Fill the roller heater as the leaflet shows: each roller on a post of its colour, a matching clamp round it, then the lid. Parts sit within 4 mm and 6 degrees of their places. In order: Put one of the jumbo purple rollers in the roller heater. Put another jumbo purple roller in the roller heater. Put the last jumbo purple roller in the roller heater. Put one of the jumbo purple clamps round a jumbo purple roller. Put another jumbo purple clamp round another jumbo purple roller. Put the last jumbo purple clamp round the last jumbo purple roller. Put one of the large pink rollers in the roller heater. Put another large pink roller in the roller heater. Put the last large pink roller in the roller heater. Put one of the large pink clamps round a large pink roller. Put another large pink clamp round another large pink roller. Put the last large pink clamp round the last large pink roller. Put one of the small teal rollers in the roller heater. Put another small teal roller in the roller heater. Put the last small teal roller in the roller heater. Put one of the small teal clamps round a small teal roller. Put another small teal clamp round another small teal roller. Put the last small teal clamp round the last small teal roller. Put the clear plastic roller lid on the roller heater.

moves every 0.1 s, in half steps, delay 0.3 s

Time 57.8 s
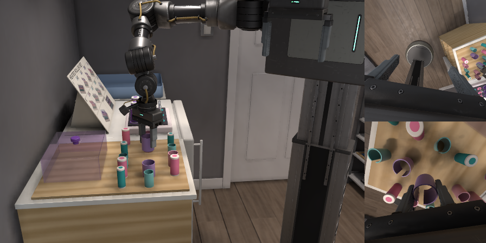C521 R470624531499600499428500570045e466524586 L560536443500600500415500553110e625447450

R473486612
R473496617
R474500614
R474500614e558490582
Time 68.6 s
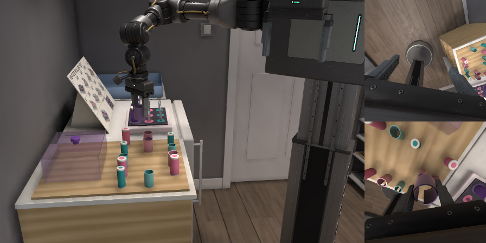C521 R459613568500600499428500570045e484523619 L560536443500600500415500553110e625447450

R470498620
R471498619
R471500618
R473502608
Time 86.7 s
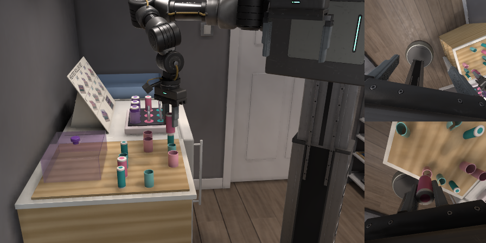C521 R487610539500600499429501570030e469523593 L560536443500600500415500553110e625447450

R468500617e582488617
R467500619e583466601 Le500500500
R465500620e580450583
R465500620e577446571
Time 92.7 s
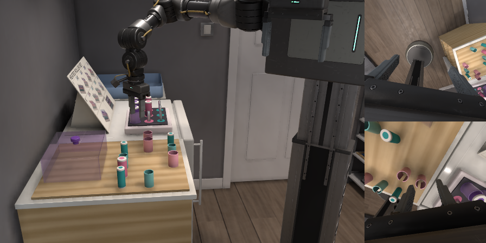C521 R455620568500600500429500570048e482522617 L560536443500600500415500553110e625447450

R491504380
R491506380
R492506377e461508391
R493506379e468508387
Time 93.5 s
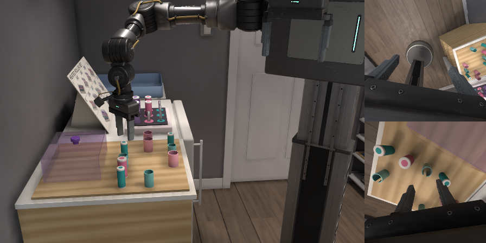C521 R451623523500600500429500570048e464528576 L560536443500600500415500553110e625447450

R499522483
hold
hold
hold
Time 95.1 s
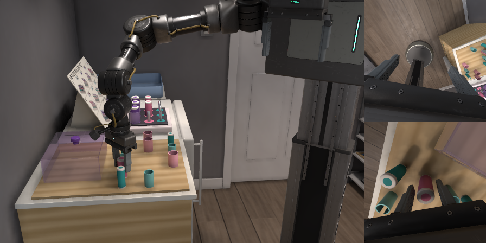C521 R450644512500600500429500570043e464539560 L560536443500600500415500553110e625447450

hold
hold
hold
hold
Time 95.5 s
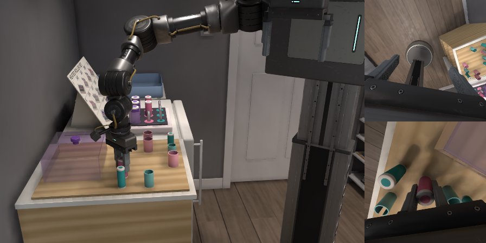C521 R450644513500600500429500570030e464539560 L560536443500600500415500553110e625447450

hold
R502476499e497482503
R502448499
R500414500
R501394502
R501384508
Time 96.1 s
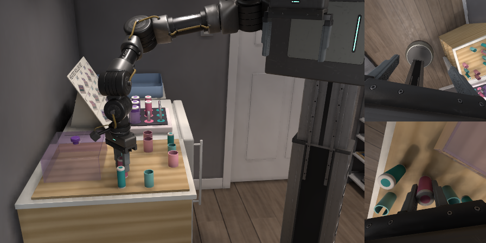C521 R450642513500600500429500570030e464536562 L560536443500600500415500553110e625447450

R504388520
R507412551
R509440586
R511470611
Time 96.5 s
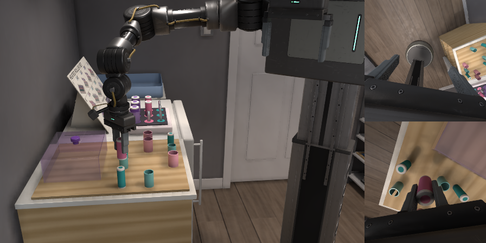C521 R450621513500600499429500570030e463527569 L560536443500600500415500553110e625447450

R514488621
R514498623
R513500619
R514500616
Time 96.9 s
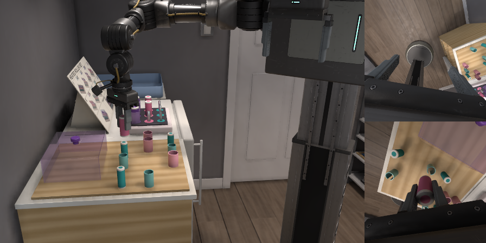C521 R452611530500600500429500570030e467524589 L560536443500600500415500553110e625447450

R515500618e555496600
R515500618e561494594
R515500620e565484589
R513498619e565472579
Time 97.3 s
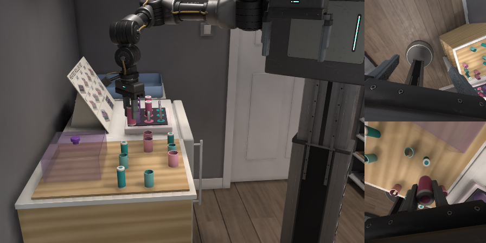C521 R455611557500600500429500570030e477523609 L560536443500600500415500553110e625447450

R513498619
R513498619
R514500616
R514500616e568484555
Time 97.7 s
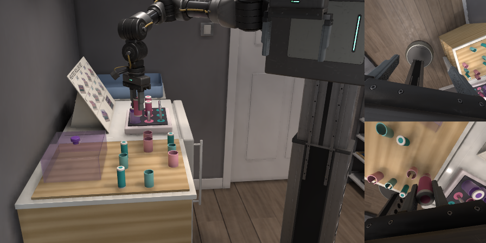C521 R458611577500600500429500570030e490518626 L560536443500600500415500553110e625447450

R512500617e565488548
R512508613e560490542
R511516600e545494528
R509526570
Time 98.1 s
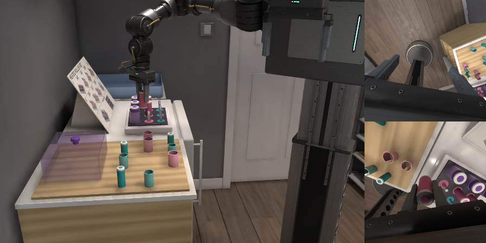C521 R460611601500600500429500570030e504515637 L560536443500600500415500553110e625447450

R506530539
R502524514
hold
hold
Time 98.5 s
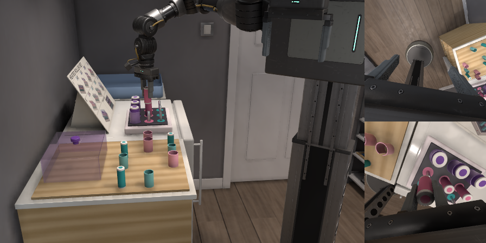C521 R463615618500600499429501570030e510515641 L560536443500600500415500553110e625447450

hold
hold
hold
R501512497
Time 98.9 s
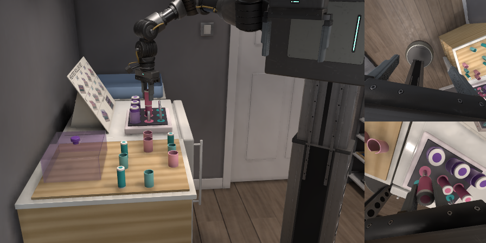C521 R462617619500600500429500570030e510515641 L560536443500600500415500553110e625447450

R500526496
R499532498
R500528500
R500526500
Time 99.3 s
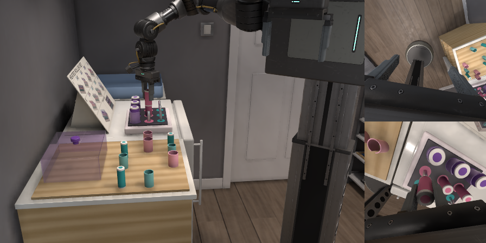C521 R463619619500600500429500570030e509516640 L560536443500600500415500553110e625447450

R500530500
R500544500
R502558499e485532491 Le499500498
R500552500
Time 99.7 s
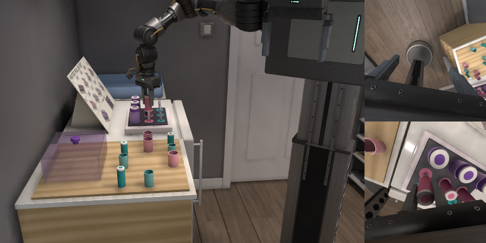C521 R462625619500600500429500570030e507519639 L560536443500600500415500553110e625447450

R500536500
R502516499
R502504499
hold
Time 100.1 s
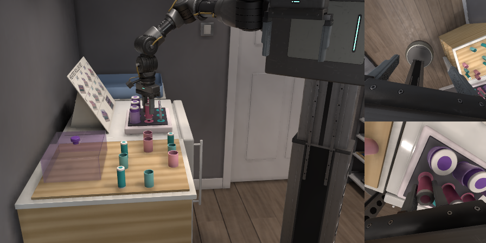C521 R462635619500600500429500570030e504524637 L560536443500600500415500553110e625447450

hold
hold
R500500500500500500518
hold
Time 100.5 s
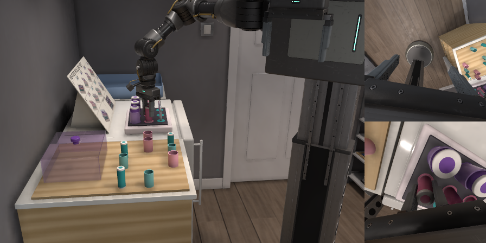C521 R463636619500600500429500570030e504524637 L560536443500600500415500553110e625447450

hold
hold
hold
hold
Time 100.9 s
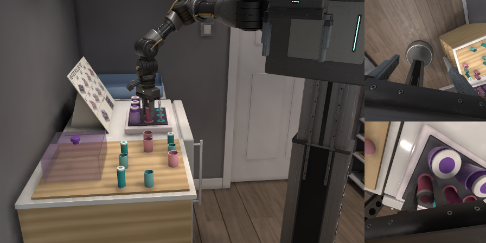C521 R463636619500600500429500570046e504524637 L560536443500600500415500553110e625447450

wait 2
R502474499
R501446497
R504420483
R505414463500500500507
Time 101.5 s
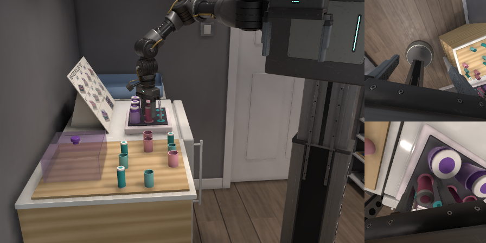C521 R462636619500600500429500570048e504524638 L560536443500600500415500553110e625447450

R508438429e497486497
R509476400
R506504379
R507516381
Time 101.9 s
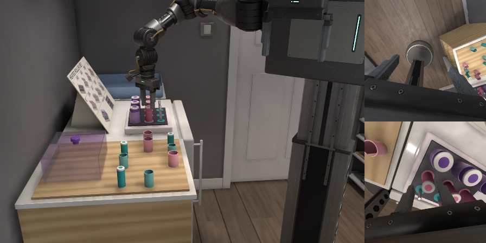C521 R463620612500600500429500570055e507517639 L560536443500600500415500553110e625447450

R509524385
R510530398
R510534428
R507534460
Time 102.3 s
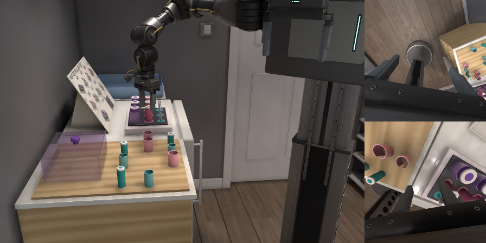C521 R464622589500600500429500570055e495520630 L560536443500600500415500553110e625447449

R504522483
R500510496
hold
hold
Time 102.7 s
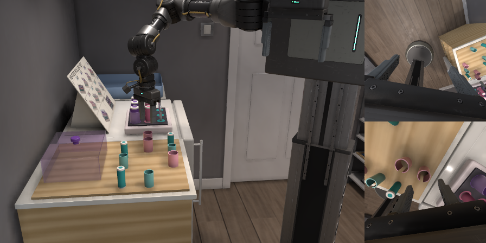C521 R465628579500600500429500570055e487522623 L560536443500600500415500553110e625447450

hold
hold
R500524500
R500550500
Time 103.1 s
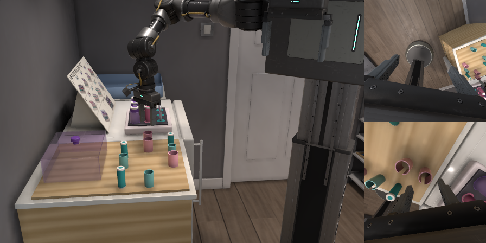C521 R465629579500600500429500570055e487522623 L560536443500600500415500553110e625447449

R498572501
R498578501
R500564500
R502540499498500501460
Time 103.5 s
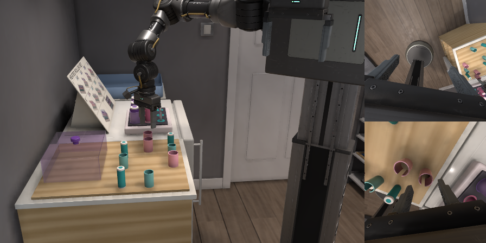C521 R465637578500600500429500570055e483524618 L560536443500600500415500553110e625447449

R502520499498500501460
R503510501500500500460
R500504500500500500462
R501504502
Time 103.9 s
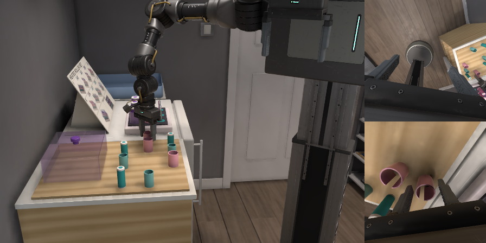C521 R465646578500600500429500570043e479526612 L560536443500600500415500553110e625447449

hold
hold
hold
hold
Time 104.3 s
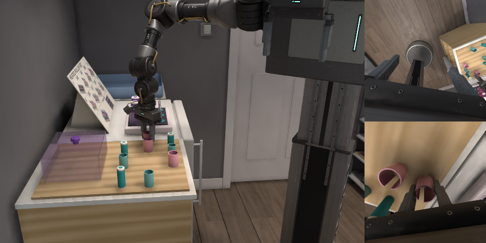C521 R465647578500600500429500570038e478526611 L560536443500600500415500553110e625447449

hold
R501478502
R501448502
R500412500e536472552 Le502500499
R501392502
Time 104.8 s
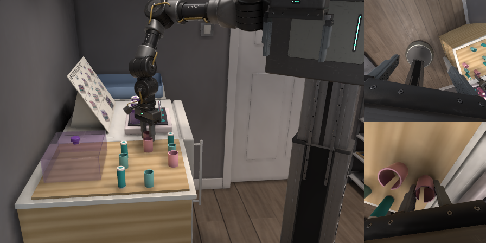C521 R465646578500600500429500570038e479525612 L560536443500600500415500553110e625447449

R501382508
R498384520
R495412554
R492442591e564476557
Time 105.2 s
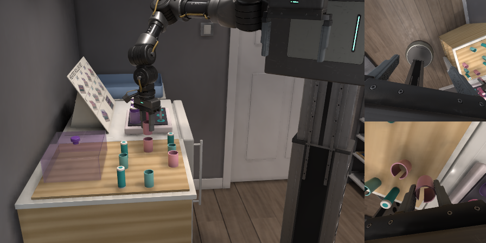C521 R465629579500600499429500570038e487520623 L560536443500600500415500553110e625447449

R491472613e569482557
R490488622e566484550
R490496622e556484539
R489498620e545484528
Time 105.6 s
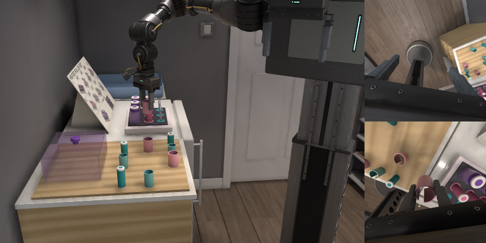C521 R464614591500600499429500570038e500515634 L560536443500600500415500553110e625447449

R489500619e542488525
R489500619
R488500621
R489500620
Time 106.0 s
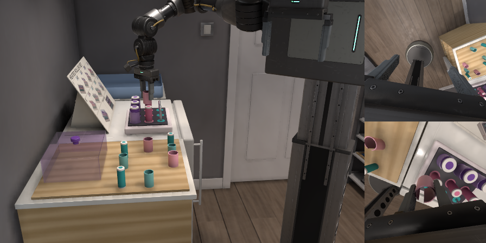C521 R462613618500600499429501570038e509512640 L560536443500600500415500553110e625447449

R490500616
R490500607
R491502585
R495504559
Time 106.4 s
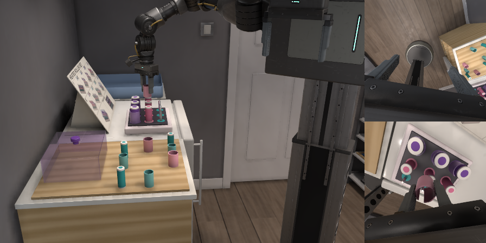C521 R460613639500600499429501570038e512511642 L560536443500600500415500553110e625447449

R498502529
hold
hold
hold
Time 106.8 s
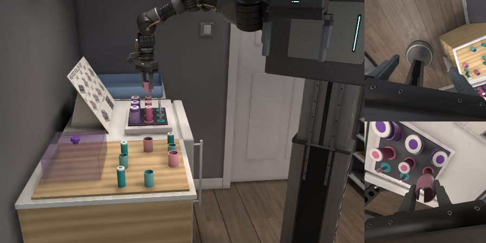C521 R459614654500600499429501570038e511512641 L560536443500600500415500553110e625447449

hold
R500500500
R500502500
R500514500
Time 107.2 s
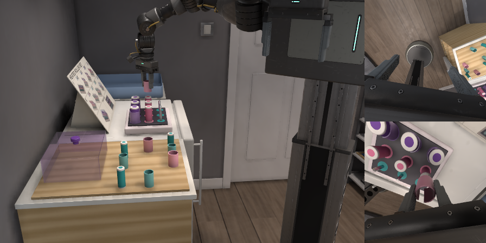C521 R459614655500600500429500570038e511512641 L560536443500600500415500553110e625447449

R501524502
R501530502
R500528500
R500526500
R500528500
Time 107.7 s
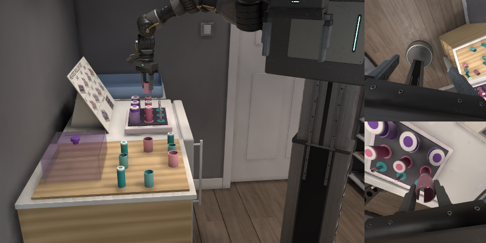C521 R459618655500600499429501570038e510514641 L560536443500600500415500553110e625447449

R500542500
R501554497
R502564499
R500562500
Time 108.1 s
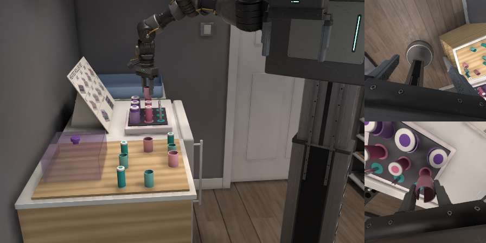C521 R459623655500600499429501570038e508519640 L560536443500600500415500553110e625447449

R498550501
R500532500
R502514499
hold
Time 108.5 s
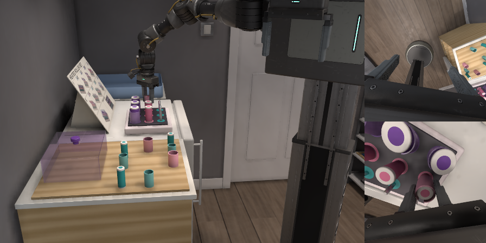C521 R459636655500600499429501570038e505527638 L560536443500600500415500553110e625447449

hold
hold
hold
R500500500500500500517
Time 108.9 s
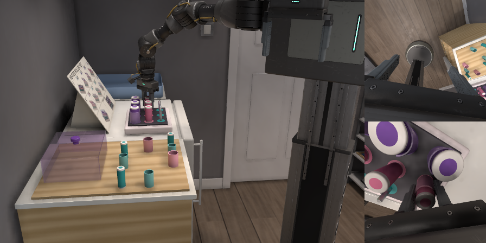C521 R459638655500600500429500570038e505528638 L560536443500600500415500553110e625447449

hold
hold
hold
hold
hold
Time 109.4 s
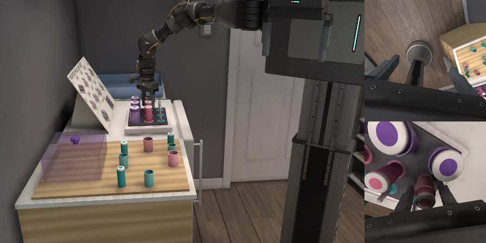C521 R459638655500600500429500570055e505528638 L560536443500600500415500553110e625447449

R500476500
R502450499
R502420495
R504406483
R506420449e529446516
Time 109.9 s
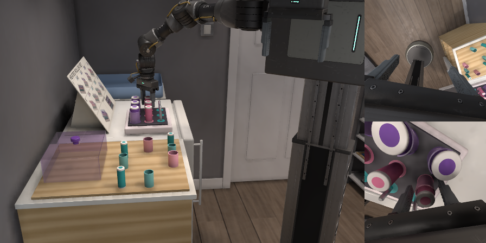C521 R459634655500600500429500570055e506525639 L560536443500600500415500553110e625447449

R509448415e525468513
R509478391
R510496384
R510506384
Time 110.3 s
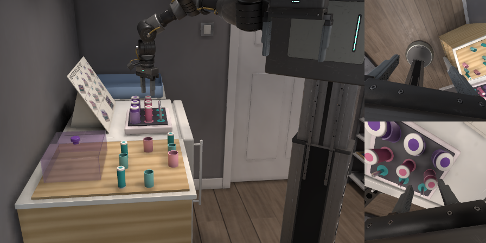C521 R460619646500600500429500570055e511514642 L560536443500600500415500553110e625447449

R510508384
R513508385
R513508385
R512508383e458518473
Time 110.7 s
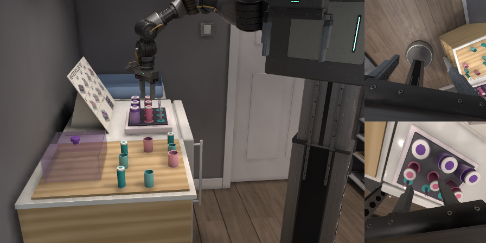C521 R461619623500600500429500570055e510515641 L560536443500600500415500553110e625447450

R510506382e453524468
R511506386
R511508386
R512508383
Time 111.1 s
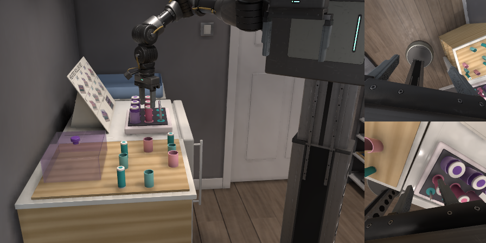C521 R464620600500600500429500570055e501518635 L560536443500600500415500553110e625447449

R513508385
R512514392
R510522404
R507530431
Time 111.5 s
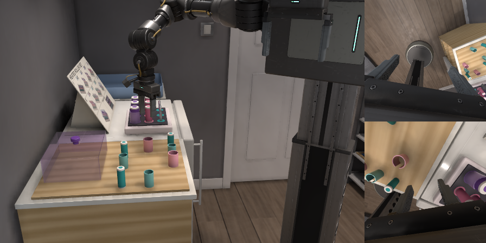C521 R466622575500600500429500570055e489521625 L560536443500600500415500553110e625447450

R504530459
R503520486
R501508497
hold
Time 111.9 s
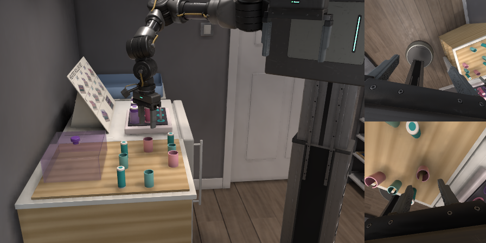C521 R467627563500600500429500570055e479524612 L560536443500600500415500553110e625447450

hold
hold
R501524497
R502550499
